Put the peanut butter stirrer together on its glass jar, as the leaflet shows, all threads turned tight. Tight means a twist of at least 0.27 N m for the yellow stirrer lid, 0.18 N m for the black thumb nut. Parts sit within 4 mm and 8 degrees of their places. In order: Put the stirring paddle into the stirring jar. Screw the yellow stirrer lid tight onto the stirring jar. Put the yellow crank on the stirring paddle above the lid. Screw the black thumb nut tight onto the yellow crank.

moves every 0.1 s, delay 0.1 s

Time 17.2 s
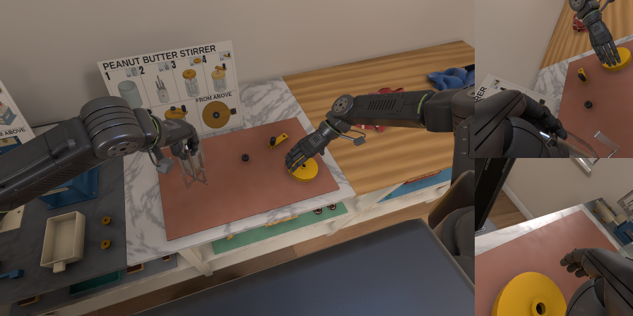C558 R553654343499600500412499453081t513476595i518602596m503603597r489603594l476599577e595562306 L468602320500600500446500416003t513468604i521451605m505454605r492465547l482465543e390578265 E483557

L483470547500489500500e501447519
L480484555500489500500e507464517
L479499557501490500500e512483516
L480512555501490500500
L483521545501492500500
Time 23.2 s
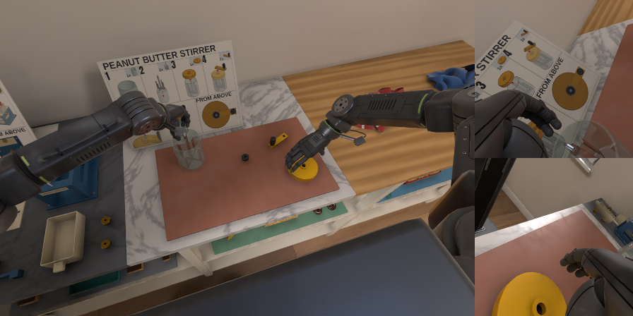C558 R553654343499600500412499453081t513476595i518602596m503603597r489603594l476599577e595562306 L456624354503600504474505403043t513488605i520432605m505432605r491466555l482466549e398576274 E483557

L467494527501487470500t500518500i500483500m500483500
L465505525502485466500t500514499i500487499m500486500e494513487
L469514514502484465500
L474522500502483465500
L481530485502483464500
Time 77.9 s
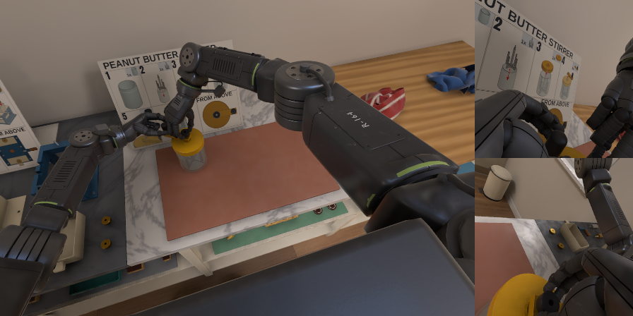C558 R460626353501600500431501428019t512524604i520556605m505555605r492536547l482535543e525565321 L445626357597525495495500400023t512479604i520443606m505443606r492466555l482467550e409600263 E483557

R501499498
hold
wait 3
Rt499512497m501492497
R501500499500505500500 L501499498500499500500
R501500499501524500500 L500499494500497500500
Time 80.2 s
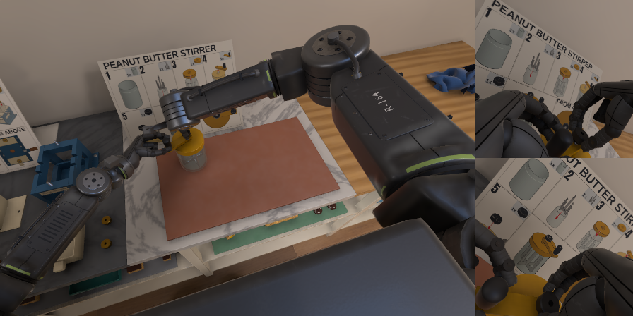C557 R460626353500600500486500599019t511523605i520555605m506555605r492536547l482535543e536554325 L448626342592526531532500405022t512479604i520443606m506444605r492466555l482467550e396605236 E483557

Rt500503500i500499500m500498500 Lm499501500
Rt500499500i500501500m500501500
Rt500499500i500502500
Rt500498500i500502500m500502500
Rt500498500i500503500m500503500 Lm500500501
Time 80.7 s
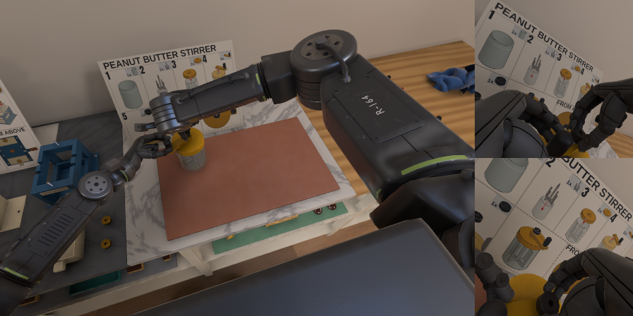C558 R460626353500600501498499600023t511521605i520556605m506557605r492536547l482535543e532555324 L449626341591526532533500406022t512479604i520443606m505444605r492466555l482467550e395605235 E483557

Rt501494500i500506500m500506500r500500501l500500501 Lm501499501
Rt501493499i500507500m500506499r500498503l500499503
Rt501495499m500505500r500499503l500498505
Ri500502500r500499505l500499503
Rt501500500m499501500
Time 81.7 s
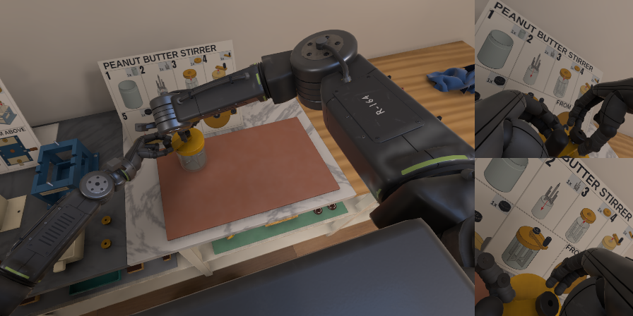C558 R460626353500600501498499600037t513514604i520564605m505564605r492534555l482533548e532555324 L449626341591526532533500406023t512479604i520443606m506443606r492466555l482467550e395605235 E483557

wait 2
R502497499499487500500 L499500502499502501500
R501492499499466500500e525488504 L496500505499505501500
R502489499499448500500e535483505 L493499509499507500500e512507511
R502488499499439500500e536481504 L493498510500508500500
R502491498499438501500e530483503 L494499511500509500500
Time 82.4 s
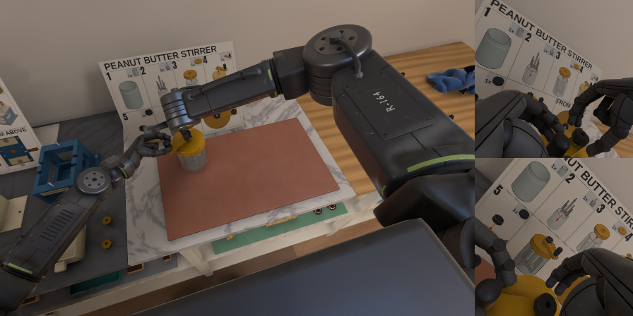C557 R460626353501600499468501595037t513515604i520564605m505564605r492534555l482533550e539553326 L448627343592526528529500404023t512479604i520443606m506443606r492466555l482467550e398606237 E483557

R501492498499440501500 L494499512500509500500
R501495499500445502500 L495499513500509500500
R500496501500451502500 L496499513500508500500
R499497501500455502500 L497499513500508500500
R499498500500456502500 L498499513500508500500
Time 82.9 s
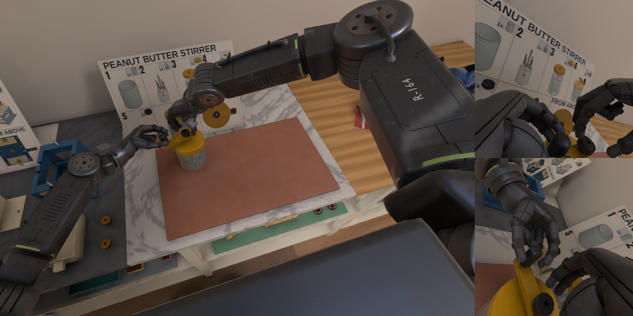C558 R461622352502600499407503538037t513515604i520564605m505564605r492534555l482533550e547547326 L445626348595526515516499401023t513479604i520443606m506443606r492466555l482467550e401606245 E483557

R500500499499452502500 L499499514500509500500
R501504499499446502500t500501500 L500499514500509501500t500499500
R501508498499441502500t500505500i500495500m500495500 L501499514500509501500
R500511498499438502500e434523487 L502499513500508500500
R500509497500449502500t500505500i500495500m500495500 L502499509500506500500
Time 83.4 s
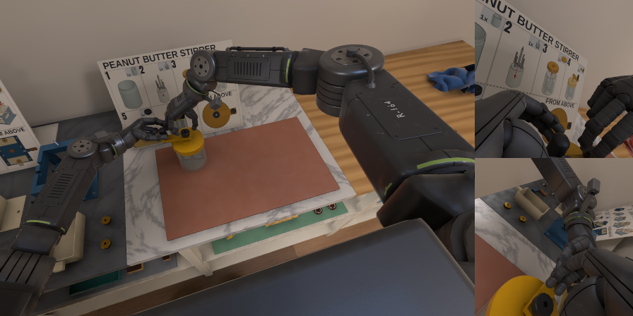C558 R460623353502600500406501466035t513516604i520563605m505563605r492534555l482533550e541562324 L444626354597526502503499400023t513479604i520443606m506443606r492466555l482467550e405603256 E483557

R499504496500468501500t500504500i500496500m500495500
Rt500504500i500495500m500495500
R502499497501495499500t500504500i500495500m500495500
Rt500499500i500495500m500495500
Rt500499500i500495500m501500500
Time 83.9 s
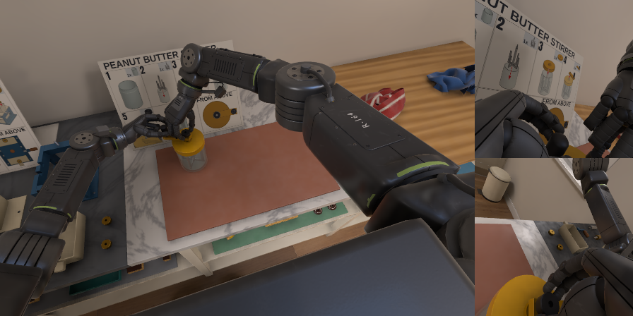C558 R460626352500600499431499427022t513521605i520555605m505556605r492534555l482533550e526565321 L445626356597526497497499400022t513478604i520443606m506443606r492466555l482467550e409601261 E483557

R501500500501513499500t500506499i499499500m500499499 L499499496500498500500
R501499500501535499500t501512497i499499499m500497498r500500498l500500499 L499499492500496500500
R501499499500553500500t501515496i499497498m500495498l500500498e559491512 L499499487500493500500
R502498498500560501500i499494498m500494498r500500497 L501499484500492500500
R501498497500558502500t501511497l501500498 L501499483500491500500m500500499
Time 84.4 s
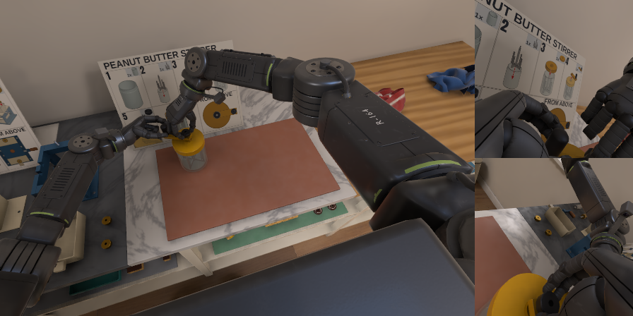C558 R460626353502600501412502452020t513523604i520555605m505555605r492534554l482533549e537564323 L445626354597526501501499400023t513478604i520443606m506443606r492466555l482467550e407603257 E483557

R500498497500553502500r500500498l501500498 L501499483500491500500
R499498498500548502500r500500498e504457504 L502500484501491500500
R500498498500544502500e495461501 L504499484501491500500m499501500
R501498497500544501500r500500498l500500498e494478501 L505499484500491500500
R501498497500548501500 L507499484500491500500
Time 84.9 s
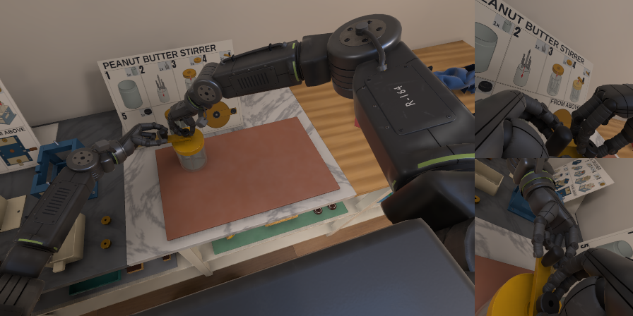C558 R460626353502600500404502528019t513523604i520554605m506555605r492534551l483533546e546549326 L445626349595527515515500401023t513478604i520443606m505442605r492466555l482467550e402606245 E483557

R501498499501555501500r500500498l500500498 L508499485500491500500m500502499
R501498501502561501500e481515499 L509499486500491500500
R501499500502564501500e470512497 L510499487500491500500
R501499499502565500500t502511497r499501499l500501499e459508495 L511499487500491500500e486490491
R501499498501552500500 L509499489501493499500m500501500e487490495
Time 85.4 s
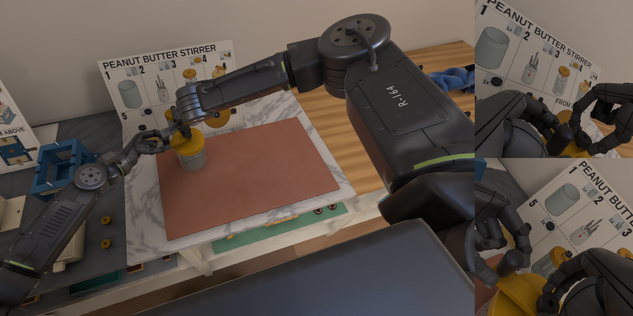C558 R460626352501600499453501588019t512523604i520554605m506555605r492533549l482533544e541551326 L448626343592527527529499404022t513478604i520443606m505443605r492466555l482467550e397606236 E483557

R501499498501532499500 L506499492501496499500e490495498
R502499499500515499500t501505499i500497499m500497499
Rt500499500i500501500m500501500r501499500l500499500
R502499499500502500500 Lm501501500
Rt500499500i500502500m500502500
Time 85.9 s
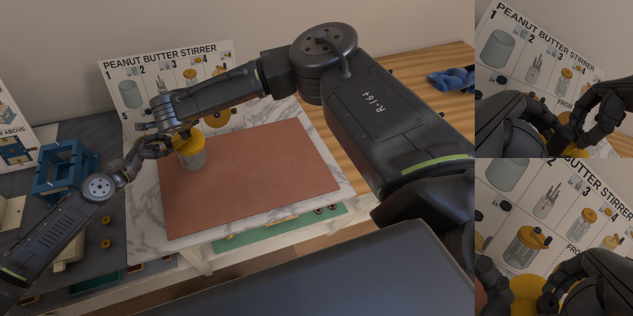C558 R460626352500600500498500600020t512522604i520554605m506555605r491534548l482534543e532553324 L450626341591526534535500406022t513478604i520443606m505443605r492466555l482467550e394603235 E483557

Rt500498500i500502500m500502500
Rt500497500i500503500m500503500
Rt500494500i500508500m500507500r500500502l500500501
Rr499501504l500500503 Lm499500500
Rr499500504l500499503 Lm499499500
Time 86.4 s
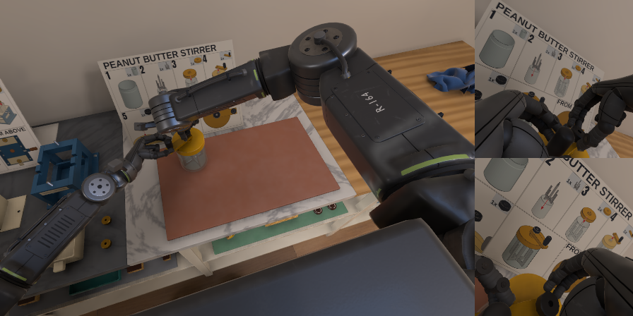C558 R460626352500600500499500600030t512518604i520559605m506560605r493533548l482533543e531553324 L450626341591526533535500406022t513478604i520443606m506444605r492466555l482467550e394603235 E483557

R502499499500499500500t501499500r500499503l500500502 L501499500
R502495499500483500500i499500500r500501503l500500504 L499499503500502501500
R502491499500462500500r500501503e528487505 L496499507500505500500e505503503
R502489499500445500500e537482505 L495499510500508500500e517511509
R502488499500437501500e536481504 L494498511500509500500
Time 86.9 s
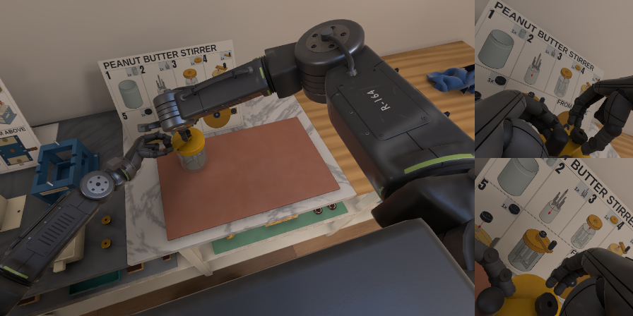C557 R460625352501600499482501598037t513515604i520564605m506564605r492534554l482533549e535551325 L449626342591526531533500405023t513478604i520443606m505443605r492466555l482467550e395604236 E483557

R503491499500437501500r500500501e528482502 L494499512500509500500
R503495499499440501500 L493499512500509500500
R501496500500447502500 L494499513500509500500
R499496502500452502500 L495499513500509500500
R499497502501456502500 L496499514500509500500
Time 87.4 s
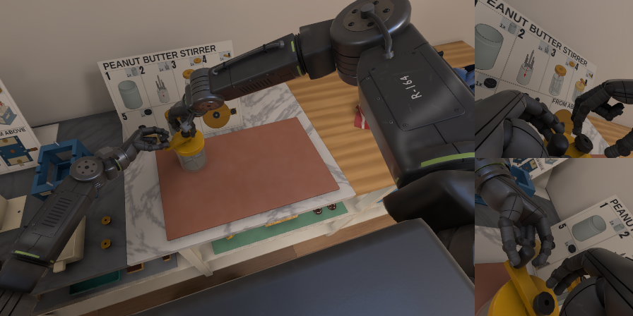C558 R461623352502600499412503547037t513515604i520564605m506564605r492534556l482533550e545544326 L446626347595526519519499402023t513478604i520443606m505443605r492466555l482467550e400607242 E483557

R500498500500455502500 L498499514500509500500
R502502499499451502500 L499499514500509500500
R502505499499445502500t500502500i500499500m500498500 L500499514500509501500
R501509498499440501500t500505500i500495500m500495500 L501499514500509501500
R499511498500438501500m500495500 L502499514500509500500
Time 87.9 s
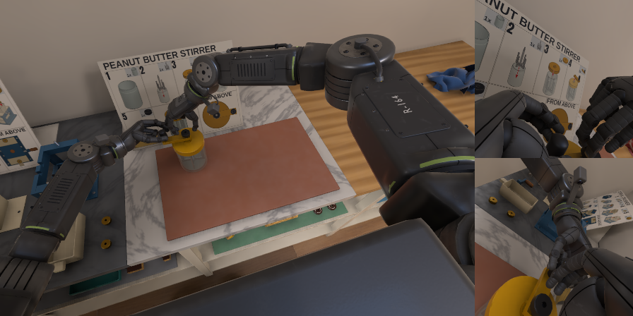C558 R460623353502600500402502480036t513515604i520564605m506564605r492534556l482533550e544559325 L445626353596526505506500400023t513478604i520443606m505443605r492466555l482467550e405604253 E483557

R499508497500452501500t500504500i500495500m500495500 L501499510500506500500
R500504496499472501500t500504500i500495500m500495500 L501499504
Rt500504500i500495500m500495500
Rt500504500i500495500m500495500
R502499498501499499500t500499500i500495500m500500499 L502498498
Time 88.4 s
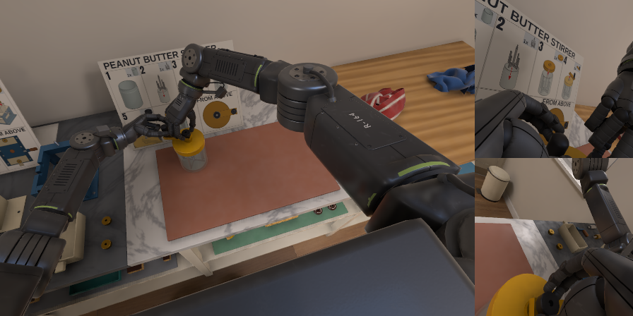C558 R460626352499600499431499427022t513521605i520556605m506556606r492534556l482533550e527566321 L446626356597526497497500400023t513478604i520443606m505443605r492466555l482467550e409601261 E483557

R501499499501500499500t500503499i500499499m500498499 L501499498
R501499499501517499500t500509498i500498499m500496499r500500498l501500499e521495507 L500499495500498500500
R501499499501539500500t501510498m500496499l501500498 L499499491500495500500
R502498498501555500500i499496499m499496499r500500497 L500499487501492500500
R502497497500560501500t501509498i499495499m499495498l501500498e552478509 L501499484501491500500
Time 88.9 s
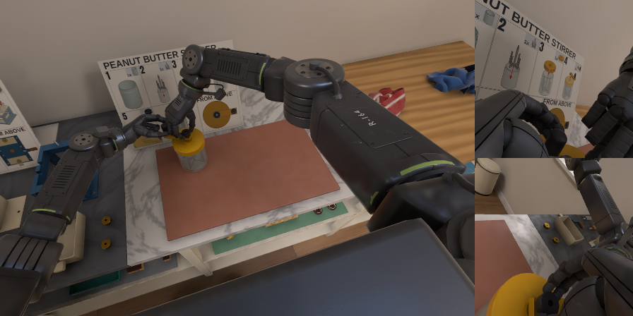C558 R460626352501600501420502440020t513522604i520555605m506555605r492534554l482533549e533564323 L445626355597526500500499400023t513478604i520443606m505442605r492466555l482467550e408602259 E483557

R501497498500557502500t501510497i499494498m500494497r500500498l500500498 L501499483500491500500
R499498498500552502500t501511497r500500498l500500498 L501499483500491500500m501501500
R499498498500547502500m500494498r500500498l500500498e498452503 L503500484500491500500e495506484
R500498498500543502500r500500498e488455500 L504500484500491499500m500502500e492504477
R502498497500542502500r500500498l500501498 L505500484500491500500e492503479
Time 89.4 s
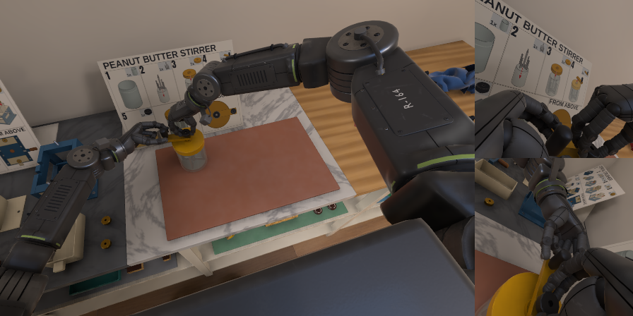C558 R460626353502600501402502517019t513523604i520554605m506555605r492534551l482533546e545551326 L445626350596526513513500401023t513478604i520443606m506442605r492466555l482467550e403606247 E483557

R502499497500545501500 L506499485500492500500e492503480
R501498499500551501500t502511497r500501498 L508498486500492500500e492501483
R501498500501558501500 L509499486500492500500e492499484
R501499500502563501500 L510499487500491500500e490496487
R501499499502565501500 L510499487501491500500e487492490
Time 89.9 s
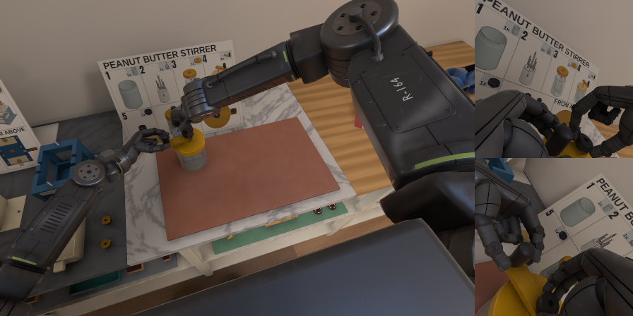C558 R460626352501600499436502576019t513523604i520554605m505555605r492534548l482534544e541546326 L447626344593527525526499403023t513478604i520443606m505443605r492466555l482467550e398606238 E483557

R501499498502554501500r499501499l500501499 L509498489501493499500e488492494
R501499498501534500500 Le493494498
Rt501506499i499497499m500497499 L504498496
R502499499500506499500t501500500i501500500m500499500r501499501l500499501 L503499498500499500500
Rt500499500i500501500m500501500
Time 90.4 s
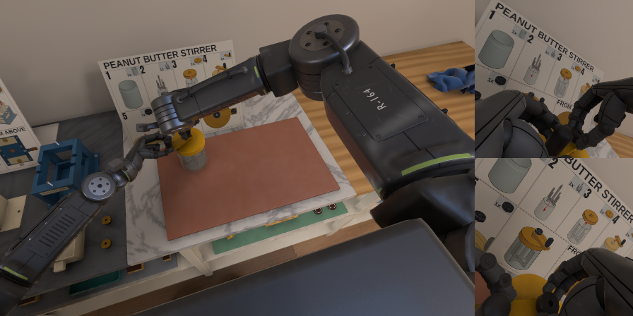C558 R460626352500600500497500600020t513522604i520554605m505555605r491535547l482535543e531551325 L450626341591526533535500406022t513478604i520443606m505443605r492466555l482467550e394603235 E483557

Rt500499500i500502500m500502500 Lm500501499
Rt500498500i500502500m500502500
Rt500497500i500503500m500503500
Rt500494500i500507500m500507500r500500502l500500501
Rl500500503
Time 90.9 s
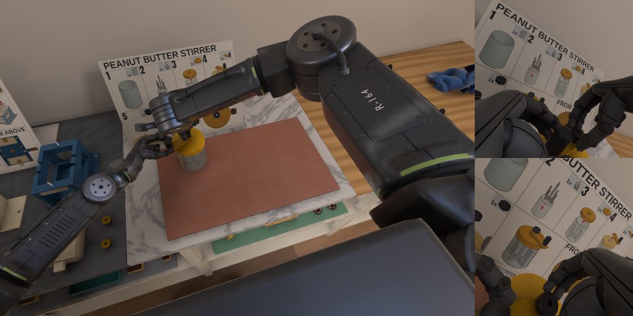C558 R460626352500600500499500600026t513519604i521557605m505558606r492534548l482534544e530551324 L450626341590526534535500406022t513478604i520443606m505444605r492466555l482467550e393603235 E483557

Rr499500504l500499502
R501499499500499500500l501498503
R501496499500485500500l501499503 L499500502499503501500m500500501
R502492499500464501500i499501500r500500502 L496499506499506500500
R502489499500446501500e538485506 L494499509500508500500
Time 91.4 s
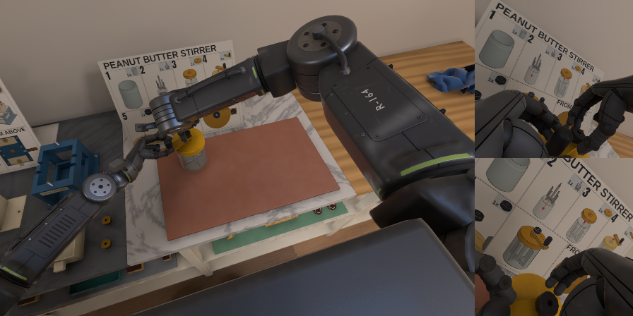C558 R460626352501600500494500600037t512515604i521563605m506564606r492534553l482532548e531551325 L450626341591526533534500406022t513478604i520443606m505444605r492466555l482467550e394603235 E483557

R503488499500438501500r500500502l500500501e538482504 L493499510500509500500
R502491499499438501500l500500501e528479501 L493499511501509500500
R502494499499441501500 L493499512500509500500m500499500
R500496500500447501500 L494499513500509500500
R499495501501454502500e510511501 L495499513500509500500
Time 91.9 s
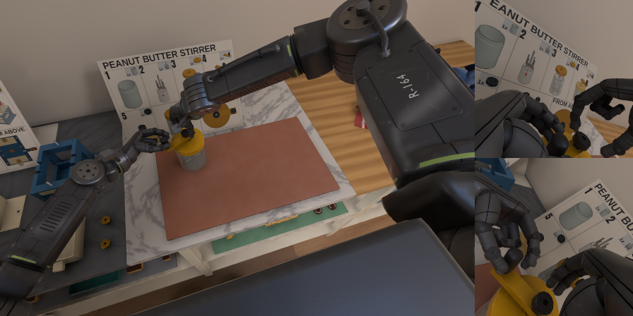C558 R460623352502600499422502563037t513514604i520564605m505564606r492534555l482532550e543543326 L446626345594526521522500402022t513478604i520443606m505443606r492466555l482467550e399606240 E483557

R499496501501457502500 L496499513500508500500
R501498500500457502500 L498498513500508500500
R502501499499452502500 L500499514500509500500
R501504499499447502500 L500499514500509501500
R500507499499441502500t500505500i500496500m500494500 L500499514500509501500
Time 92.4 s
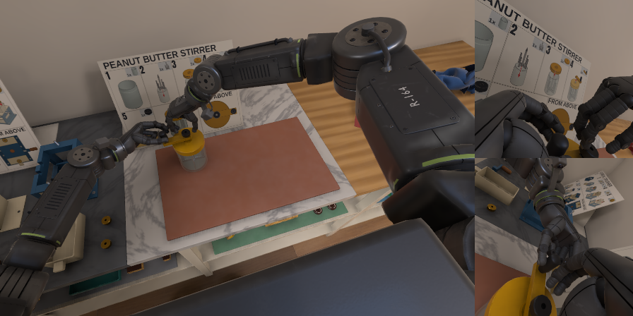C558 R460622352502600500400502500037t513514604i520564605m505564606r492534555l482532550e547554326 L445626351596526509509499400023t513478604i520443606m505443606r492466555l482467550e403605250 E483557

R499511498500438501500 L501499514500509500500
R499510497500447501500t500505500i500496500m500494500 L502499511500507500500
R500505496500466501500t500504500i500496500m500494500
R501501496t500504500i500496500m500494500
Rt500504500i500496500m500494499
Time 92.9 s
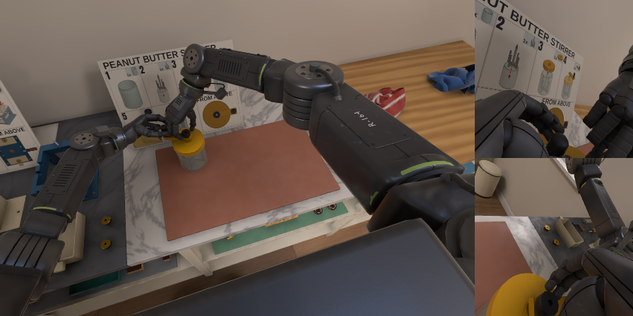C558 R460626352499600499429499430026t513520605i520559605m505556606r492534555l482532550e528566321 L446626356597525497497499400023t513478604i520443606m505443606r492466555l482467550e409601261 E483557

Rt500499500i500496500m500499499 L502498498
R502499499501499499500i500496500
R501499500501511499500i500496500e511496504 L500499496500499500500
R501499499500533499500t500504499i500499500m500498499 L499499492500496500500
R501499498500551500500t500509498i500498499m500496499r500500499l500501499e556488512 L499499488500493500500
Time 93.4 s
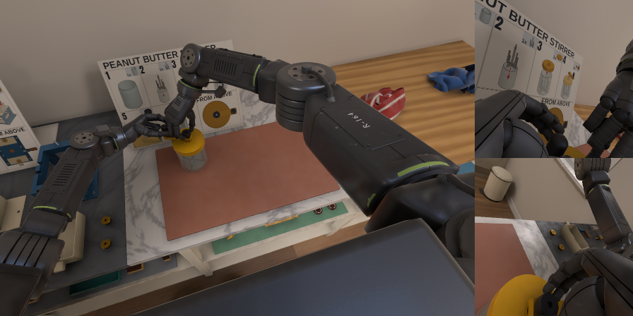C558 R460626352500600500430500429023t513519605i520554605m505555605r492534555l482532550e527565321 L446626356597526497497499400023t513478604i520443606m505443606r492466555l482467550e408601261 E483557

R502498498500559501500t501513497i499496498m500494498r500500498l501500498 L501499485500492500500
R502498498500558502500t502513497i499494498m499493498l501500498 L502499484501491500500
R501498498500553502500r500500498l501500498e523464505 L502499483501491500500m500501499
R499498498500548502500r500500498l500500498 L502499483500491500500
R500498498500544502500r500500498l500500498 L503500484500491500500m500502499
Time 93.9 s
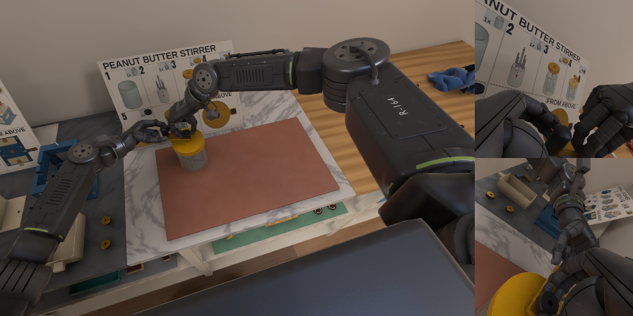C558 R460626353502600500400502499020t512522604i520555605m505554605r492534553l483533548e546557325 L445626351596526509509500400023t513478604i520443606m505442606r492466555l482467550e403605250 E483557

R501498497499542502500r500500498l500500498e487466500 L504499485500491500500
R502498497499543501500 L506499485500492500500
R501498498500547501500r500500498l500501498 L507499486500492500500
R501498500501554501500e490516501 L508499486500492500500
R501498500501560501500r500501498e479517499 L509499487500491500500
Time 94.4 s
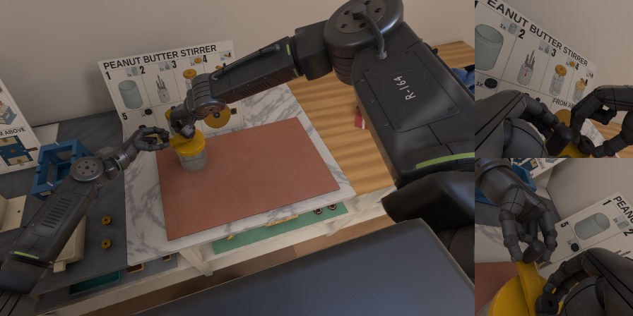C558 R460626352501600499420502560020t512522604i520554605m505554605r492534550l482533545e543545326 L447626345594527521522499402023t513478604i520443606m505443605r492466555l482467550e400607240 E483557

R501499499501564501500 L510500487500491500500
R501499498501561500500e462514495 L510499488501492499500
R501499498501543500500 L507498491501495499500m500501500
R501499498501523499500t502508498i499496499m500496498r500501499l500501499
Rt500502500i500499500m500499500r500500499l500501500
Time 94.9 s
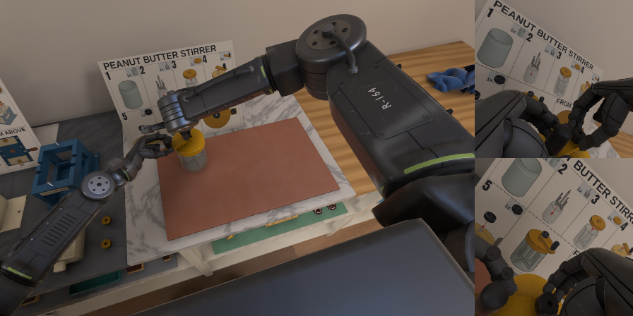C558 R460626352499600499490501600020t512522604i520554605m505553605r492535548l482534544e533551325 L450626341591526533534500406022t513478604i520443606m505443605r492466555l482467550e395605235 E483557

Rt500499500i500501500m500501500r500499500l500500501
R502499499500501500500t500499500i500501500m500501500r500499501l500499501
Rt500498500i500502500m500502500 Lm500501500
Rt500498500i500503500m500502500
Rt500495500i500506500m500508500r500500501l500500501
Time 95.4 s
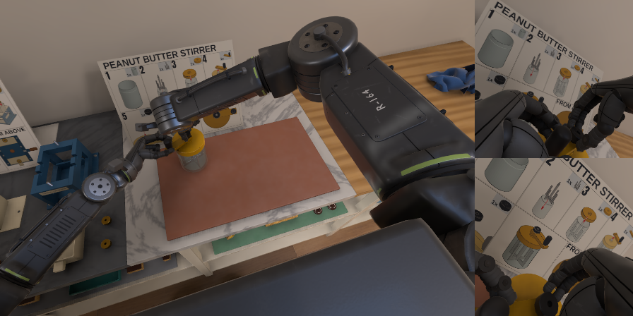C558 R460626352500600500498500600024t512520604i520556605m505556606r492534548l482534544e531551324 L450626341591526533534500406022t513478604i520443606m505443605r492466555l482467550e394604235 E483557

Rt501495500i500506500m500508500r500500502l501499503
Ri500505500r500501504
Rr500500503l500500502
R501497499500490500500r499500503l500500501 L500500500500501500500m500499500
R501493499500470500500l500500501 L497500503500503500500
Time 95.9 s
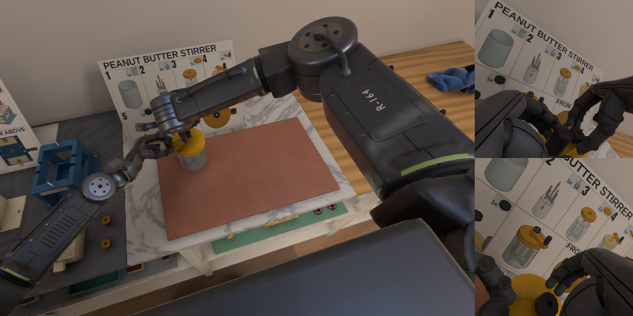C558 R460626352500600500498500600037t512514604i520563605m505564606r492535552l482533547e531551324 L450626341591526533534500406022t513478604i520443606m505444605r492466555l482467550e394604235 E483557

R501489499500451500500r500500502l500500501e533484505 L495500507500506501500e508505503
R503488498500440500500l500500501e536481504 L494499510500508500500e512507512
R503490498500438500500l500500501e530480502 L494499511500509500500e512505516
R502494498500441501500r500499501l500500501e520480500 L494499512500509500500
R501496499500445501500l500500501e510489500 L494499512500509500500
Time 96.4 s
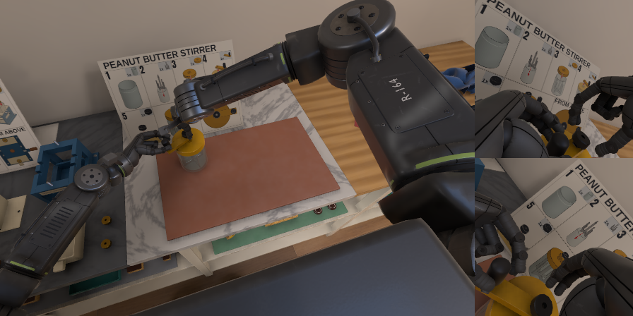C558 R460623352502600499438501579038t512514604i520564605m505564606r492534554l482533549e542545326 L447626344593526525526499403023t513478604i520443606m505443605r492466555l482467550e398607238 E483557

R500497500500451502500e510508501 L494499513500509500500
R499497501500455502500 L496498513500509500500
R500498501500456502500 L498499514500509501500
R501500499499453502500 L499499514500509501500
R502503499499448502500 L500499514500509500500
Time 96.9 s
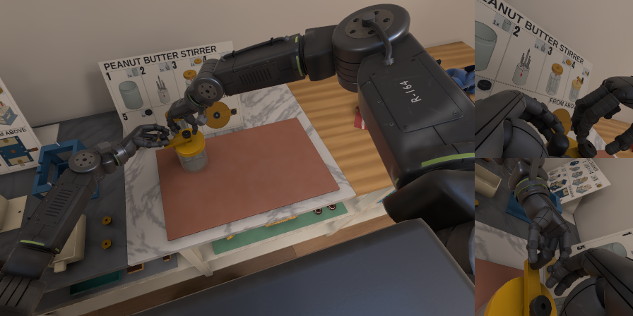C558 R460623352502600500401502517038t512514604i520564605m505564606r492533555l482533550e547550326 L445627349596526512513499401023t513478604i520443606m505443605r492466555l482467550e403606247 E483557

R501506498499443501500t500505500i500496500m500495500 L500499514500509500500
R500510498500438501500i500495500m500494500 L501499514500509500500
R500510497500444501500t500505500i500495500m500494500 L501498512501508500500
R500507496499462501500t500504500i500495500m500494500
Rt500504500i500495500m501494500
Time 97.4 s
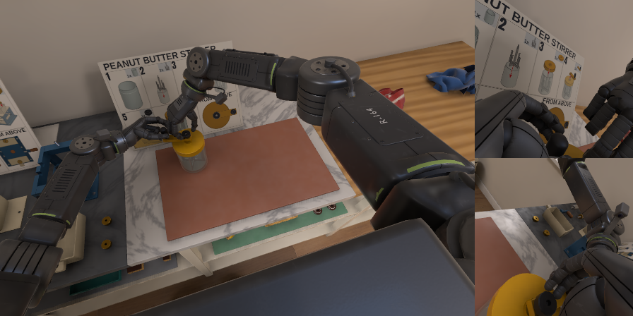C558 R461626352500600500420501439028t513519605i520559605m505559606r492533555l482533550e533565323 L445627355597525499499500400023t513478604i520443606m505443605r492466555l482467550e408602259 E483557

R501500497501493500500t500504500i500495500m501494499 L502499499500500501500
R502499498t500499500i500495500m500499499
Ri500495500
R501499499500508499500t500506499i500499500m500497499e507497503 L500499497500498500500
R501499500500528499500t501512498i499498499m500494499r500500498l501500499 L499499493500496500500
